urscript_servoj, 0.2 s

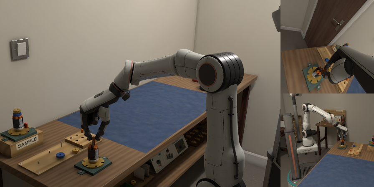R joints 58 3 107 23 61 -89, 446 -376 123, 3 0 -100, 100 -8 3, 0, tips 21 51 176, 23 80 178, 9 65 89, -14 61 80, -31 59 72. Torso joints 337. Base. Camera 380 789 703, -9 -94 -33, -100 8 3
servoj([1.0081, 0.0463, 1.8617, 0.4031, 1.0642, -1.5606])
rq_move(255)
set_thumb([0.021, 0.051, 0.176])
set_index([0.023, 0.080, 0.178])
set_middle([0.009, 0.065, 0.089])
set_ring([-0.014, 0.061, 0.080])
set_little([-0.031, 0.059, 0.072])
set_torso([0.337])
set_base([0.000, 0.000, 0.0000])

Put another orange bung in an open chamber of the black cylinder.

servoj([1.0068, 0.0500, 1.8705, 0.4116, 1.0488, -1.5659])
set_thumb([0.022, 0.058, 0.175])
set_index([0.024, 0.073, 0.176])
set_middle([0.009, 0.064, 0.089])
set_ring([-0.015, 0.061, 0.080])
set_little([-0.030, 0.059, 0.073])
